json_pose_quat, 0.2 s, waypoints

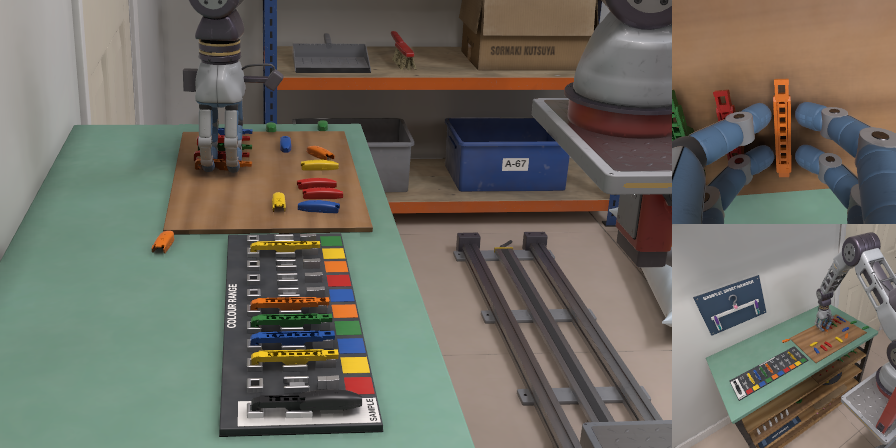R 838 -106 25, 0 0 -100, 8 100 0, 17, tips 18 -17 147, 18 16 147, -18 16 146, -18 -16 147. Base. Camera 798 1325 511, -8 -92 -38, -100 8 2
{"arm": {"position": [0.838, -0.106, 0.025], "rotation": [0.001, 0.041, 0.999, -0.001], "gripper": 0.017, "thumb": [0.018, -0.017, 0.147], "index": [0.018, 0.016, 0.147], "middle": [-0.018, 0.016, 0.146], "ring": [-0.018, -0.016, 0.147]}, "base": [0.000, 0.000, 0.000]}

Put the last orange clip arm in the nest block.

{"arm": {"position": [0.838, -0.106, 0.024], "gripper": 0.007, "thumb": [0.018, -0.011, 0.147], "index": [0.018, 0.011, 0.147], "middle": [-0.018, 0.012, 0.147], "ring": [-0.018, -0.012, 0.147]}}
